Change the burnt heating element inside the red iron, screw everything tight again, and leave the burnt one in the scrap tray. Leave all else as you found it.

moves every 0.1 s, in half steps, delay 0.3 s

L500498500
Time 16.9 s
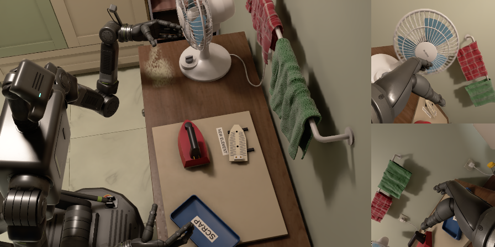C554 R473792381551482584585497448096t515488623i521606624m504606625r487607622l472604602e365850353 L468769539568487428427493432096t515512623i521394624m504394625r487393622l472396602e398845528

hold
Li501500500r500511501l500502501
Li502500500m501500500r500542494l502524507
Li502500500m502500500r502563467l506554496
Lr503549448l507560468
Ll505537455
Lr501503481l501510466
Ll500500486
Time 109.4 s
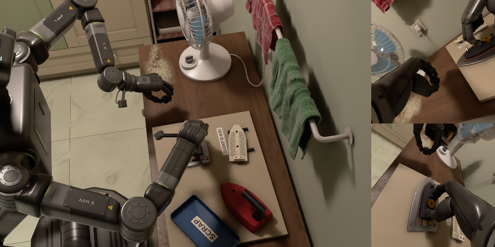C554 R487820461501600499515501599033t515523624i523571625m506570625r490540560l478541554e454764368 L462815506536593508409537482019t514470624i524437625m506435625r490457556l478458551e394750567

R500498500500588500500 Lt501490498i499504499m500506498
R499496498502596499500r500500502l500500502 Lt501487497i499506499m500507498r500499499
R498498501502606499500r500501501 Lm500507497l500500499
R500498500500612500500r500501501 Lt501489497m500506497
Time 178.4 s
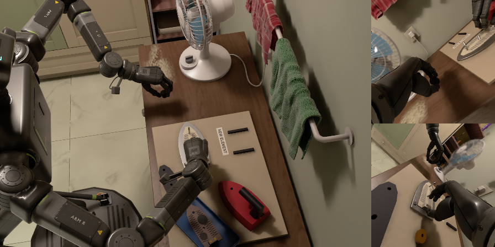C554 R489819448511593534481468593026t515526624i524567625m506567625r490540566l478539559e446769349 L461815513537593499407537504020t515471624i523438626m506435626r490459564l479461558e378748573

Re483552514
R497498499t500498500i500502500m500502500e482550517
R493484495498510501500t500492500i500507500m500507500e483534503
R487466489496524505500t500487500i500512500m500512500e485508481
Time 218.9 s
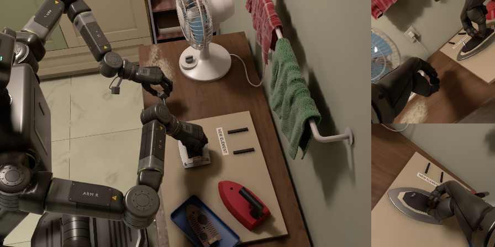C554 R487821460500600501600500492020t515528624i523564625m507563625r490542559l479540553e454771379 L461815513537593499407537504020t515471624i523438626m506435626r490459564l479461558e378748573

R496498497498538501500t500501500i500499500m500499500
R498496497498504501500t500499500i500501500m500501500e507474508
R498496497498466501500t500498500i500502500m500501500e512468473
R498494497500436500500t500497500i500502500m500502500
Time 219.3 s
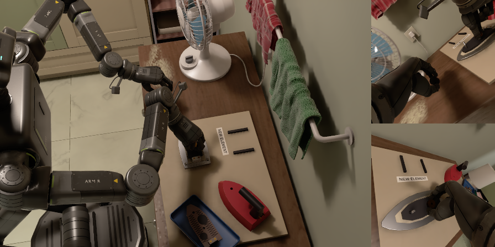C554 R487821460501600501580500440021t515528624i523564625m507564625r490542559l479540553e453772396 L461815513537593499407537504020t515471624i523438626m506435626r490459564l479461558e378748573

R498496497500410500500t500497500i500503500m500503500
R498496497500398500500t500496500i500505500m500506500r500500502l500500502
R499496498500390500500r500499504l500500503
R499496498500390500500i500503500r500499505l500500503
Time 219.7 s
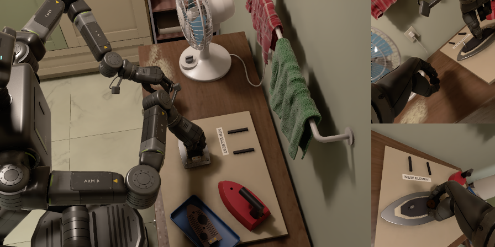C554 R487820460500600500593500464025t514525624i524566625m507566625r490542559l479540553e455767392 L461815513537593499407537504020t515471624i523438626m506435626r490459564l479461558e378748573

R499496498500390500500r500499504
R499496498500394500500i500501500l500500502e493476435
R499496498503404501500m500501500r500500502
R501496497503414501500
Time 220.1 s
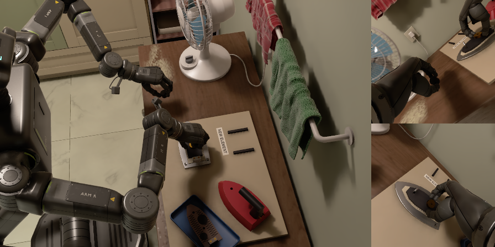C554 R487820460500600499593500537033t514522624i524571625m507571625r490541563l478540556e455764374 L461815513537593499407537504020t515471624i523438626m506435626r490459564l479461558e378748573

R501496497503420501500t501500500l501499502
R502496499502422499500
R502496499502424499500l500499501
R499498498500420500500
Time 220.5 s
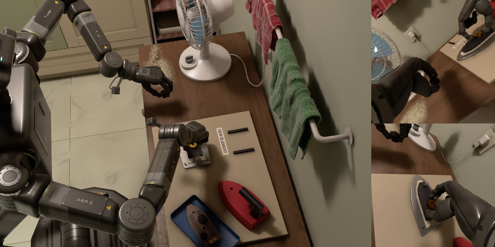C554 R487820460500600500551501586034t514522624i524571625m507572625r490541566l478540558e454760364 L461815513537593499407537504020t515471624i523438626m506435626r490459564l479461558e378748574

R499500498500416500500
R497500499500414500500t500504500i500496500m500496500
R497502499500418500500t500505500i500495500m500495500
R497500499502432499500i500495500m500495500
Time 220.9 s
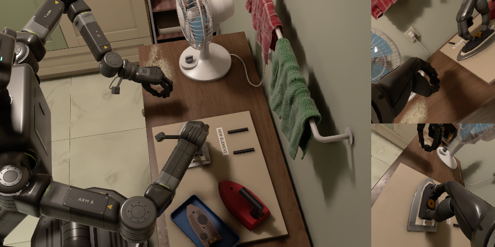C554 R487820460500600500500500600034t515522624i524571625m507572625r491541566l478539560e454762367 L461815513537593499407537504020t515471624i523438626m506435626r490459564l479461558e378748574

R499498498502460499500t500504500i500496500m500495500
R498498497t500502500i500499500m499498500
Rt500506499i500497499m499497499r500500498l501500498
Rr500500497
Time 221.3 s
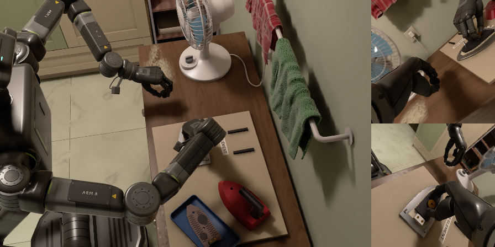C554 R487821460499600500451499587025t515527624i524566625m507567625r491541566l478539560e455766379 L461815513537593499407537504020t515471624i523438626m506435626r490459564l479461558e378748574

Rt500506499i500497500m500497499l501500497
Rr499500497
R499498498500508500500m500496499r499500497l500500498
R499498498500532500500r500500497l500500498
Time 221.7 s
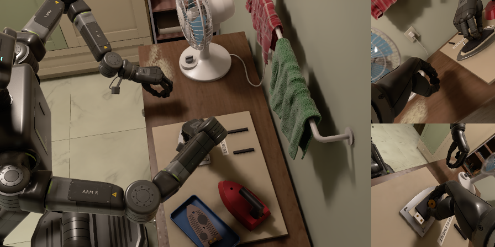C554 R487821460499600500448499585020t515529624i524564625m506565625r491540563l479539557e455766381 L461815513537593499407537504020t515471624i523438626m506435626r490459564l479461558e378748574

R499498498500560500500m500497499r500501498l500501498
R499498498500578500500t501504499m500498499
R499498498502586499500t501503499i500499499l500501500e493478435
R499498498502584499500t500502500m500499500r500500501
R498498497502580499500t500503499m500498499l500500501
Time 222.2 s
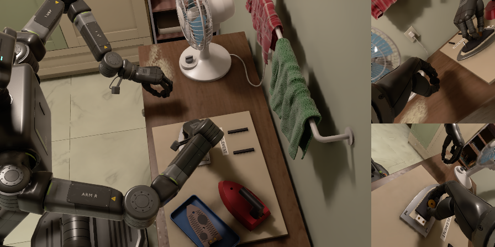C554 R487821460499600500466500594020t515529624i524563625m506564625r490541560l479539555e455766375 L461815513537593499407537504020t515471624i523438626m506435626r490459564l479461558e378748574

R499498498501576502500t500504499i499498500m500497499e496490481
R498500497501578502500
R497498499501582502500
R499498498500586500500
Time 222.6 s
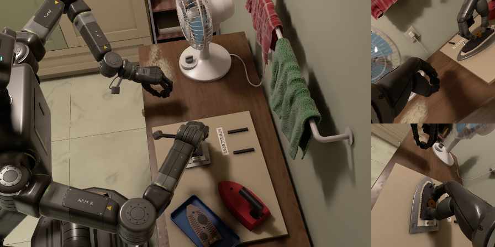C554 R487821460500600500523500597020t515529624i524564625m506565625r490541560l478540555e454761365 L461815513537593499407537504020t515471624i523438626m506435626r490459564l479461558e378748574

R499500498500594500500
R499500498500606500500e507522558
R499500498500610500500
R499500498499612498500
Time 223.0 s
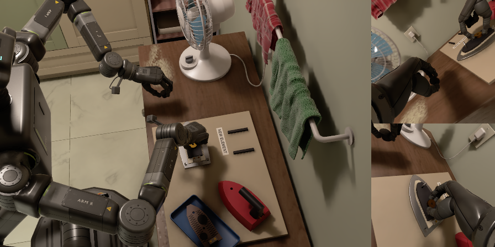C554 R487821460499600500570500571020t515529624i524564625m506565625r490541561l478540555e453763365 L461815513537593499407537504020t515471624i523438626m506435626r490459564l479461558e378748573

R499500498499612498500e501520600
R498500497500608500500
R498498497500594500500
R498498497498576501500t500503500m500499500e492504571
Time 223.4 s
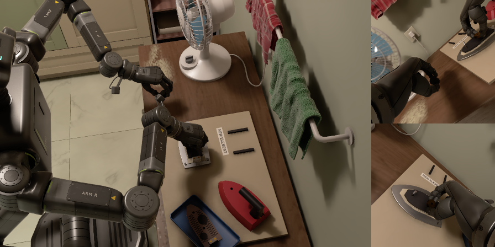C554 R487821460500600500600500505020t515529624i524564625m506565625r490541561l478540555e455768379 L461815513537593499407537504020t515471624i523438626m506435626r490459564l479461558e378748573

R498498497498544501500t500501500i500499500e498486545
R498496497500510500500t500499500i500501500m500501500e505476513
R498496497500472500500t500499500i500502500m500501500e511470478
R499496498500440500500t500498500i500502500m500502500
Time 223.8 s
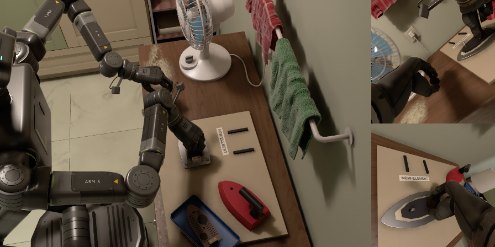C554 R487821460500600500582500443020t515529624i524563625m506564625r490541561l478540555e453771396 L461815513537593499407537504020t515471624i523438626m506435626r490459564l479461558e378748573

R499494498500414500500t500497500i500503500m500503500
R499494498500398500500t500494500i500506500m500506500r500500501l500500501
R498494497500390500500r500500502l500499502
R498496497500390500500t500498500r500499503l501499503
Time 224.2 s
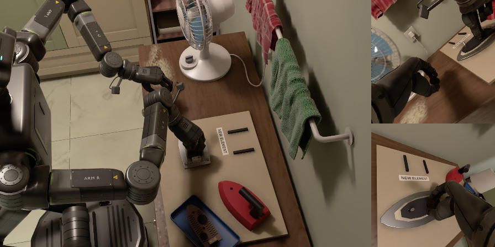C554 R487821460500600500589500454024t515527625i524565626m506566625r490541561l478540555e455766393 L461815513537593499407537504020t515471624i523438626m506435626r490459564l479461558e378748573

R499496498503390501500r500499503
R499496498503392501500r500500502e491478431
R499496498502404499500r500500502l500500502
R501496497502414499500
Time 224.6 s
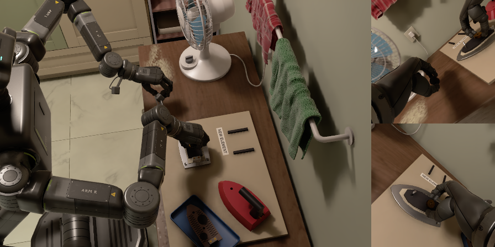C554 R487820460500600499597500524034t515522625i524571626m506572625r490541563l478539557e455763375 L461815513537593499407537504020t515471624i523438626m506435626r490459564l479461558e378748573

R500496500503420501500l500500501
R502496499503424501500
R500496500502426499500
R499498498502426499500
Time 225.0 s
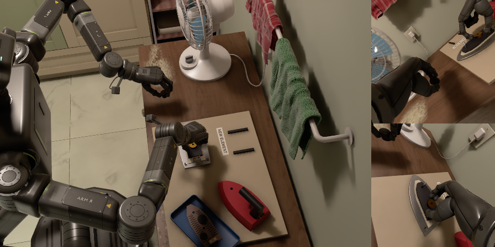C554 R487820460500600499560501580034t515522625i524571626m506572625r490540566l479539560e454759365 L461815513537593499407537504020t515471624i523438626m506435626r490459564l479461558e378748573

R499498498500418500500e499548539
R499500498500414500500t500502500i500498500m500498500
R497502499500416500500t500505500i500494500m500495500
R497502499502424499500t500505500m500495500
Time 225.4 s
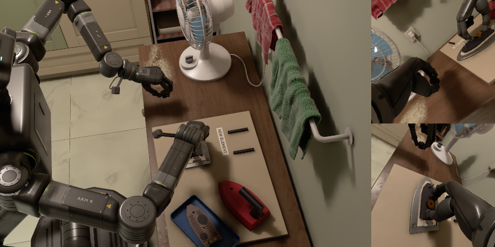C554 R487820460500600500512500599034t515522625i524571626m506572625r490540566l479539560e454760366 L461815513537593499407537504020t515471624i523438626m506435626r490459564l479461558e378748574

R497500499502448499500t499505500i500495500m500495500
Rt500503499m500498499
Rt500505499i500498499m500498499r500501498l500500498
R498498497499502498500t500505499i500497499m500498499r500500497
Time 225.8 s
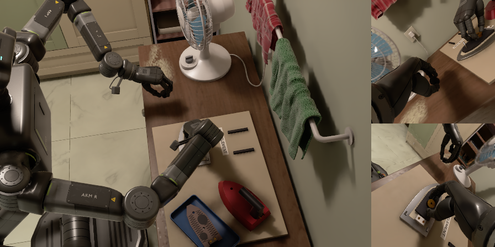C554 R487821460499600500457499591026t516526625i524566626m506568625r490540566l479539560e455767378 L461815513537593499407537504020t515471624i523438626m506435626r490459564l479461558e378748573

R498498497499522498500r500500497l501500497
R499498498500550500500m500499500r500500497
R498498497500572500500t501504499i499498500l500501498
R498498497500586500500r500501498
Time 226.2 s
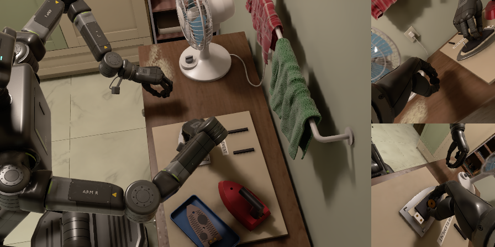C554 R487821460500600501448499586021t515528624i524564625m506565625r490541564l478539558e455767381 L461815513537593499407537504020t515471624i523438626m506435626r490459564l479461558e378748573

R499498498502588499500
R497498499503586501500
R497498499503580501500
R497498499501582502500
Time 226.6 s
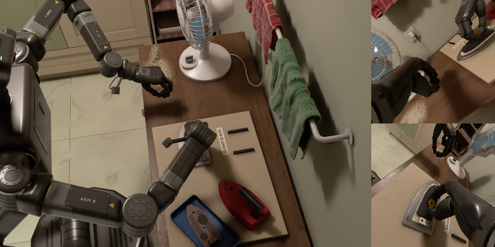C554 R487821460500600499489501599020t515529624i524565626m506564625r490541561l479540556e454767370 L461815513537593499407537504020t515471624i523438626m506435626r490459564l479461558e378748573

R497498499500582500500
R499498498500588500500
R499498498500596500500
R500498500500606500500
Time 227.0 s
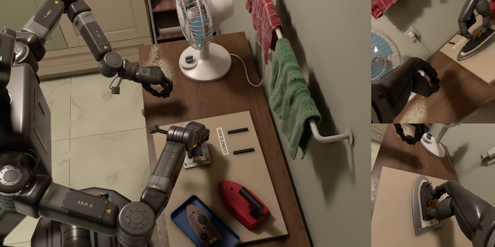C554 R487821460500600500545500589020t515529624i524564626m506564625r490541561l478540555e453764364 L461815513537593499407537504020t515471624i523438626m506435626r490459564l479461558e378748573

R500498500500610500500
R500500500500612500500e505524591
R499498498500612500500
R499498498498610501500t502505499l501500499
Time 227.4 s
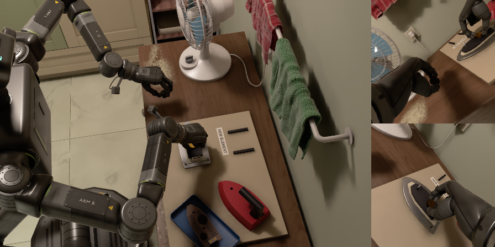C554 R487821460500600500590500544021t514529624i524564626m506564625r490541561l478540555e453767370 L461815513537593499407537504020t515471624i523438626m506435626r490459564l479461558e378748573

R499500498498598501500t503505499e492512596
R498500497498578501500e496488575
R497498495498550501500
Rm500498500
